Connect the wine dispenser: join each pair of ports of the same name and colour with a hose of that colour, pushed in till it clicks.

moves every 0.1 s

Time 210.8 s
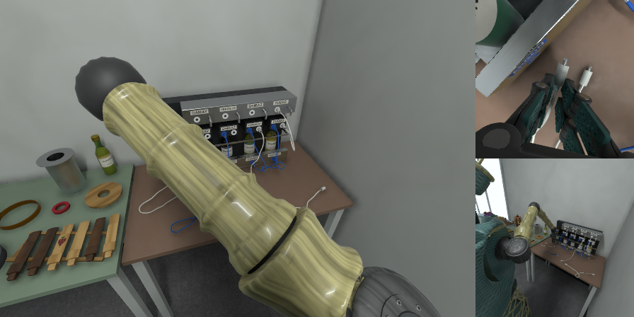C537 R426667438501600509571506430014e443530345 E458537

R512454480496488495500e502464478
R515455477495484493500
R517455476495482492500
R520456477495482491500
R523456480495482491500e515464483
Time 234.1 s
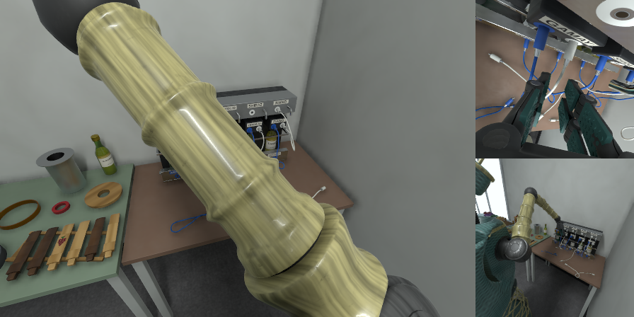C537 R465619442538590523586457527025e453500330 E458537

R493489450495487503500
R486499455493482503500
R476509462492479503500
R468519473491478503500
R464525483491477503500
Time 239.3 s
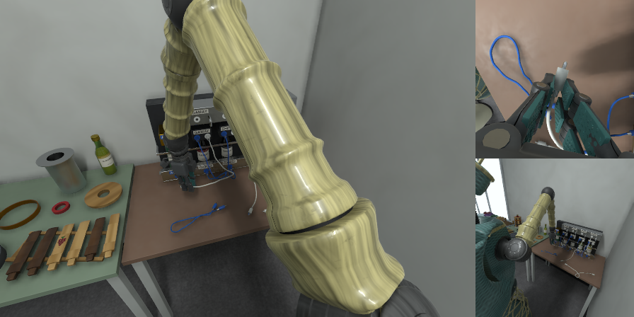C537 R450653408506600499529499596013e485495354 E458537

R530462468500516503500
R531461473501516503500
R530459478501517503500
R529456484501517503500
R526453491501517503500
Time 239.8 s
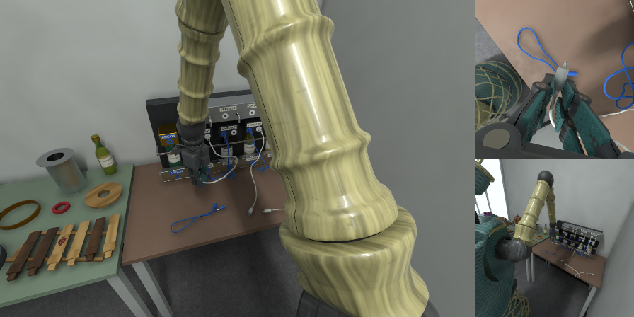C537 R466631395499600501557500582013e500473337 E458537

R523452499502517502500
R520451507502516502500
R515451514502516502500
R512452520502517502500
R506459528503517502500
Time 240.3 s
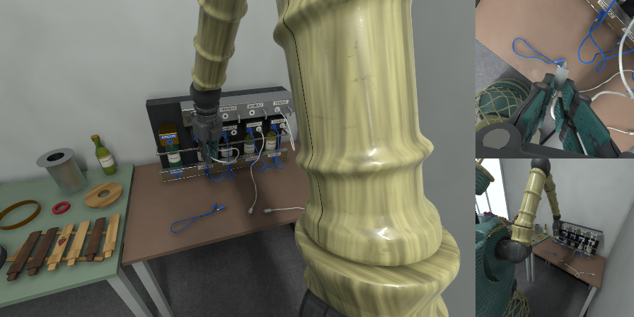C537 R476605399495600506579500561013e511460320 E458537

R498468537504516502500
R490482543503516501500
R482499547503515501500
R476511549504513501500
R476515548503511501500
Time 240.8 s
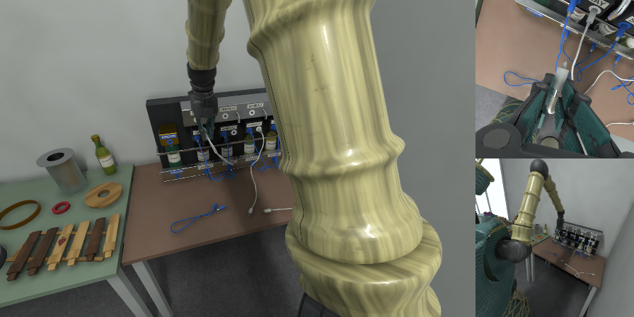C537 R470598423495599513593500536013e500466325 E458537

R478515546503508501500
R481513545502504501500e478527529
R485510539502502501500e484525526
R489507530501501500500e492519520
R493504520
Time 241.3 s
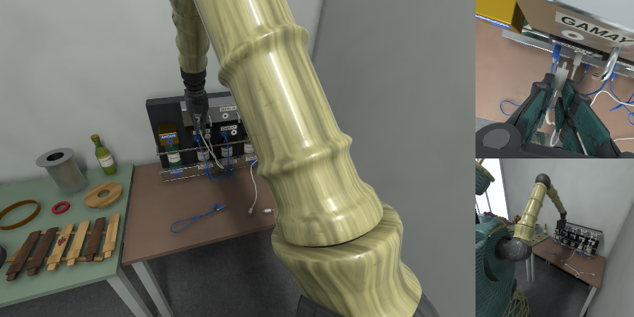C537 R461604445496599515596500527013e489480340 E458537

R497502512
R499501506
hold
hold
hold
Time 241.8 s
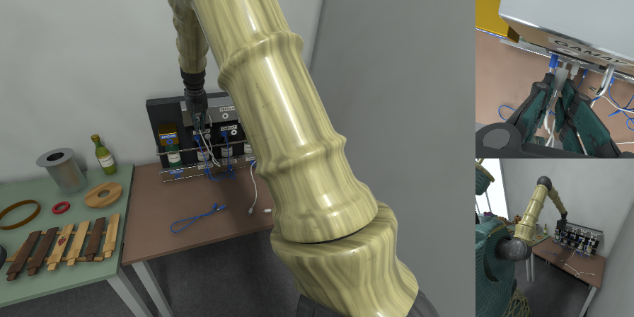C537 R460605449496599516596500527013e489482343 E458537

R498498503499500500500
R496498506498500499500
R496499508498500499500
R497500507
R498499507
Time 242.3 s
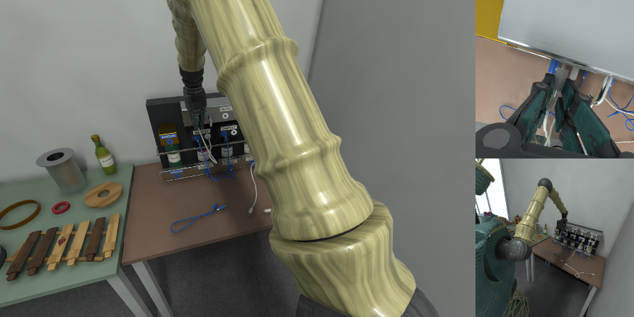C537 R458604452497599513596500527013e488484345 E458537

R498499508501500501500
R497499508502500501500
hold
hold
R498500506
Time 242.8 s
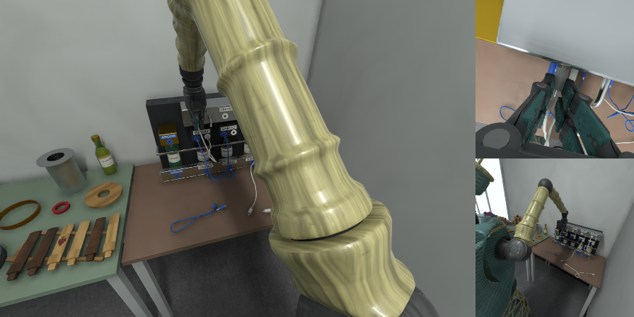C537 R458604453496599513596500527013e488485347 E458537

R497499508
R496499511
R495500514503500501500
R496499511
hold
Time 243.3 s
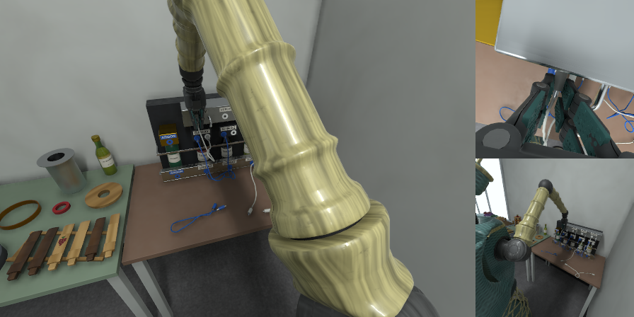C537 R458604455497599513596500527013e488487349 E458537

hold
R498499504502500501500
R500500498501500500500
R500500496
hold
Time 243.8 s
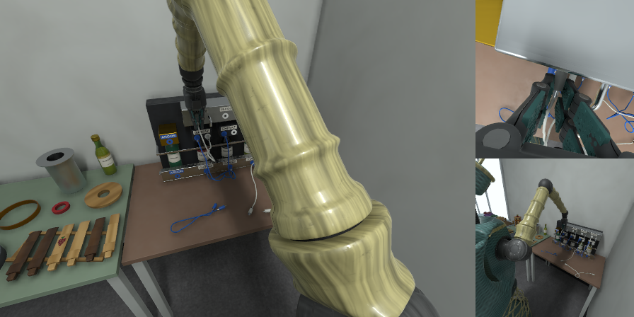C537 R458604453497599514596500526013e488485346 E458537

hold
hold
R500499497499499500511
hold
hold
hold
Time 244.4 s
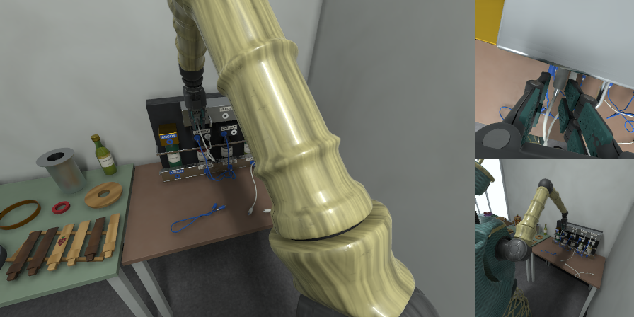C537 R458604453496599513596500527024e488485346 E458537

R500500499
R503495494
R506487488
R516482479
R526483471500500500510
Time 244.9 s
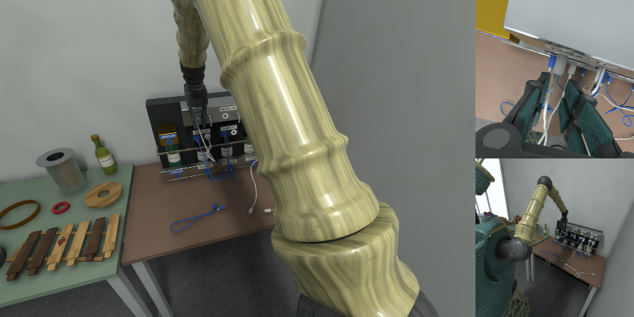C537 R462600448496599513596500527024e491480341 E458537

R534487467500501500500
R539490466
R540493466500503500500
R541495467499505500500
R542498469499507499500
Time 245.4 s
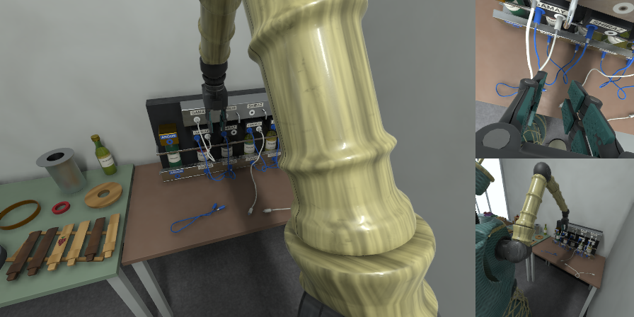C537 R482595430496599514597501523034e504466328 E458537

R543502472499508499500e510487481
R544507477499510499500
R544510481499512499500
R545513485499513500500
R545515487499513500500
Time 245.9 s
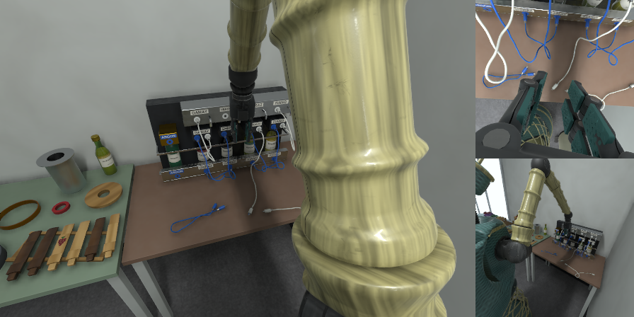C537 R506599418499599513600501503034e511461321 E458537

R544518490499513499500
R543520492499513499500
R542521495499513499500
R543522497499513499500
R543523498499512500500
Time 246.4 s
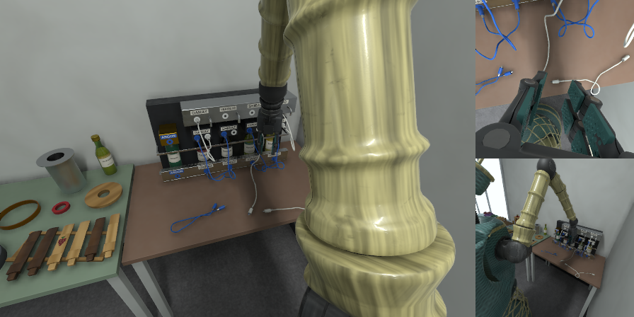C537 R530611414502599511598500479034e517463328 E458537

R542525500500512500500
R541526502500513500500
R540527503500513499500
R540527505500513499500
R539528506500513500500
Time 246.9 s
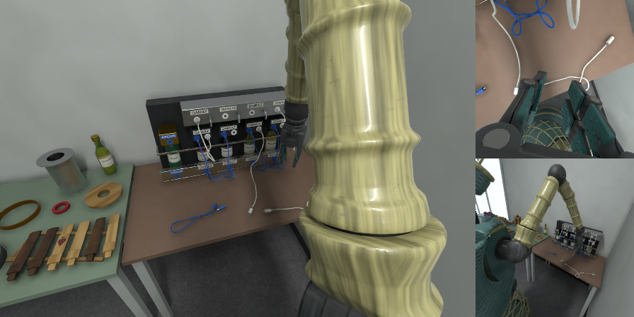C537 R553625415504599509590500456034e527471342 E458537

R539529507500513500500
R539530508500513500500
R537531509499512500500
R537531511500512500500
R537531512500512500500
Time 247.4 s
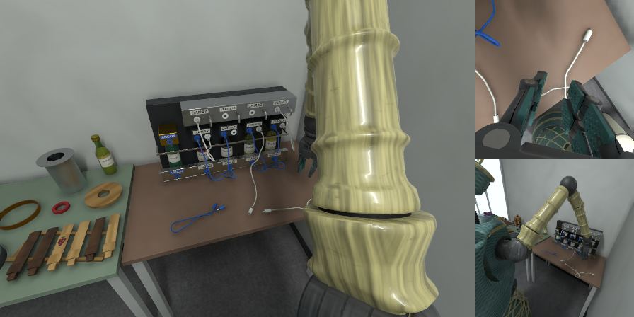C537 R574642420505600507577500436034e539484358 E458537

R536532512500512500500
R536533512500510499500
R536533513501508499500
R534531513501506500500
R532530512500504500500
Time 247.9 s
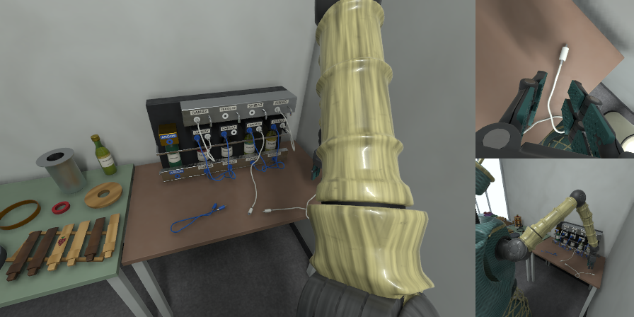C537 R594661427506600505564500423034e552501372 E458537

R526524510
R518518507
R511510504501500500500
R506504501
R501500499
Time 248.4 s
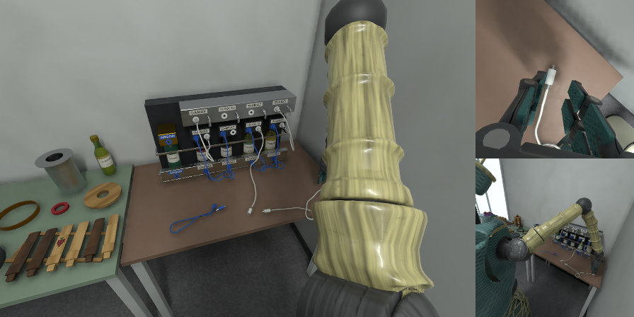C537 R602671430506600505563500422034e558510375 E458537

hold
hold
hold
hold
hold
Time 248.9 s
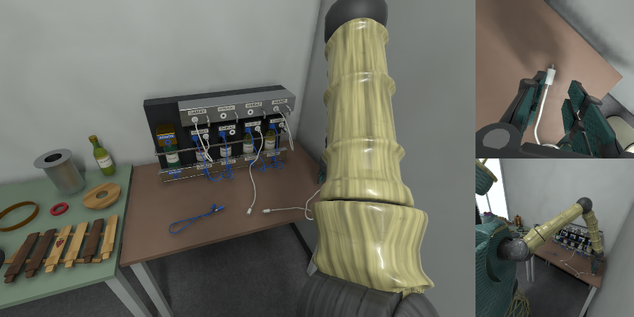C537 R601670429506600505563500422034e556509374 E458537

hold
R499501499
hold
hold
hold
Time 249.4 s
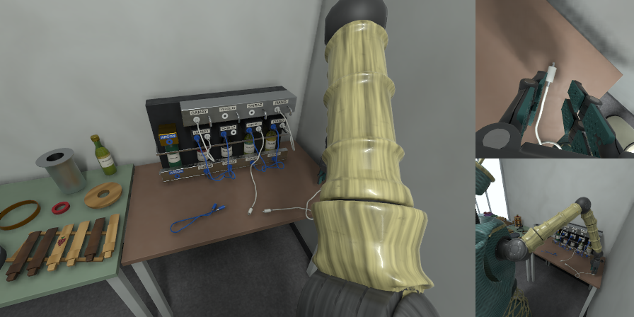C537 R603670430507600505563500422034e559510377 E458537

R498505501
R495509501499500502500
R492513500498499503500
R491516500497499504500
R494518500497499504500
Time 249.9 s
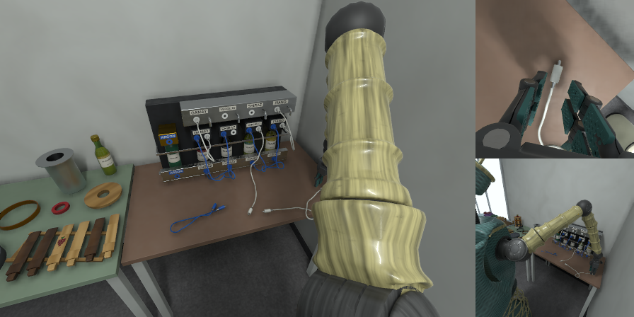C537 R600676431502600502563500423034e561515379 E458537

R497518499497500504500
R499515499497500503500
R500511499498500503500
R499506500499500502500
R499503499
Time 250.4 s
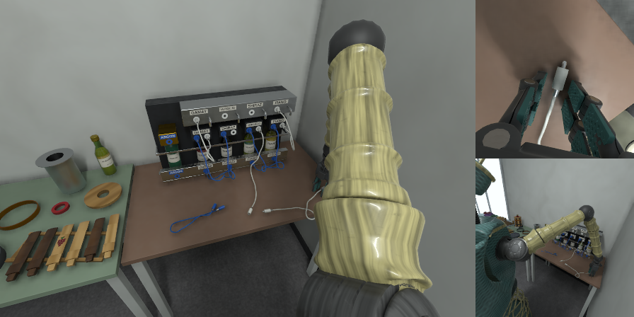C537 R599683431497600497564500423034e565522381 E458537

hold
hold
R499500498499500500466
hold
R500500499500500500500
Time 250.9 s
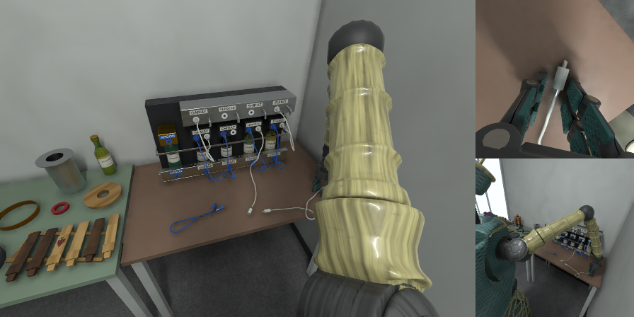C537 R598683430497600497564500423023e564522381 E458537

hold
hold
hold
R499495500
R499485500
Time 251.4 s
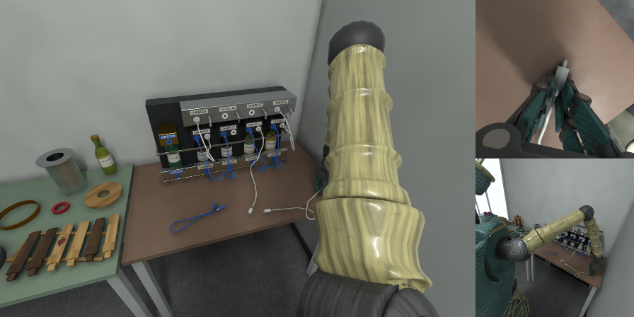C537 R599683431497600497564500423013e565521381 E458537

R497472498
R492459496500498499500
R486452493499496498500
R480449490498494497500
R474449488498490496500
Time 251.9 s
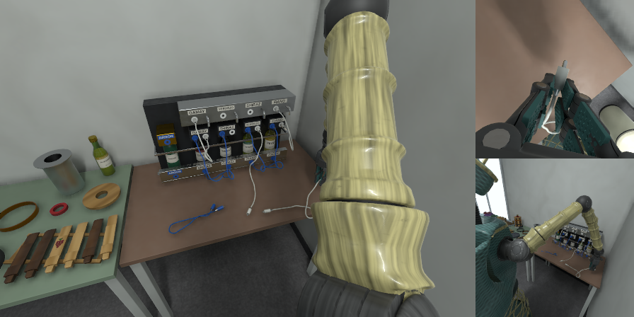C537 R592663426499600496568498426013e552503370 E458537

R471451486498487494500
R468454486498485493500
R465457488498484493500
R463460492498484493500
R463464496498484493500
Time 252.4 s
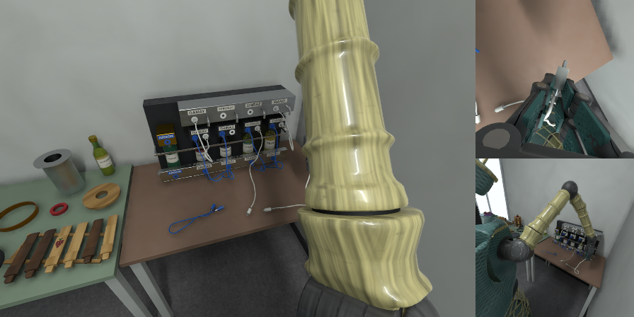C537 R576638421512599495584487447013e527486358 E458537

R463469499498483493500
R464473503499483494500e458491482
R464478506500483494500e457491478
R460479505500483494500
R455477504501484493500
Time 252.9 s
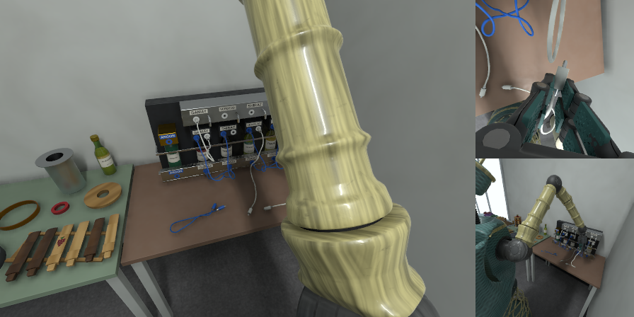C537 R556623423525597501594476477013e505479347 E458537

R452478504502484493500
R451485507502483493500
R454493511502483494500
R454499514503483495500
R453502514503484495500
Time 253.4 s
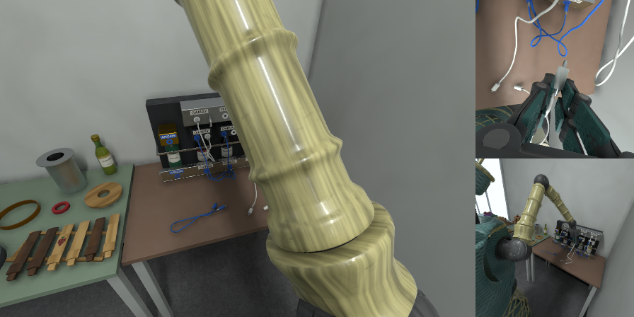C537 R531616429535593515593464506013e484480337 E458537

R452504515503485495500
R452508518503487496500
R458514523503490497500
R465519530502493498500
R472520535501496499500
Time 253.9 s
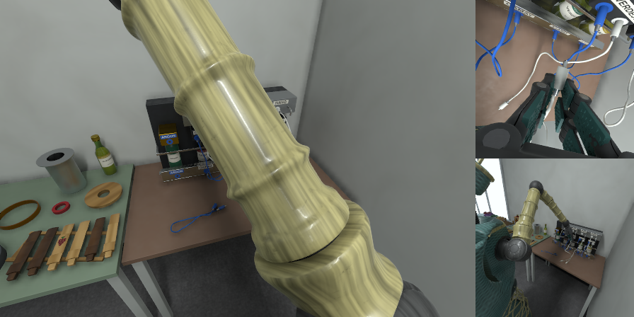C537 R508622441538589526587456523013e469491338 E458537

R480516539
R487511536
R492507529
R495503520
R497500512
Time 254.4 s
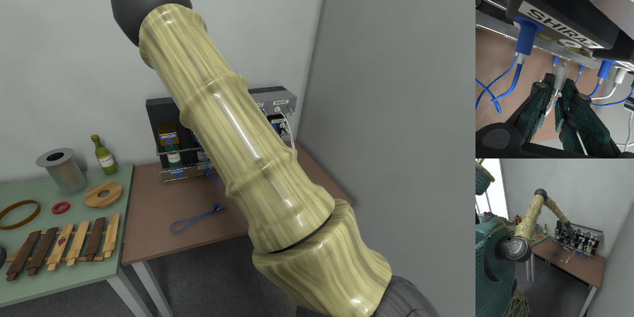C537 R500628458538589527586456524013e468502349 E458537

R499500505
hold
hold
hold
hold
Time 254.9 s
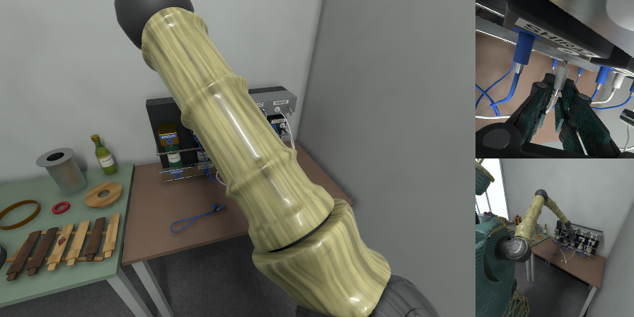C537 R500628460537589527587456524013e468503350 E458537

hold
R501500500
hold
hold
hold
